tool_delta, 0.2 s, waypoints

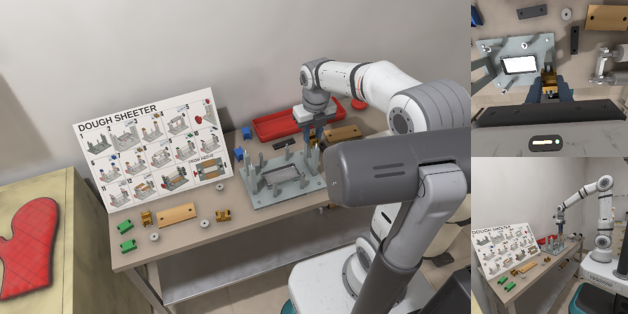R 146 778 736, 0 100 0, 96 0 29, 27. Base. Camera 1697, -8 75 65, 99 10 0

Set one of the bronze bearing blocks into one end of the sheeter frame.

R500500513500500500473
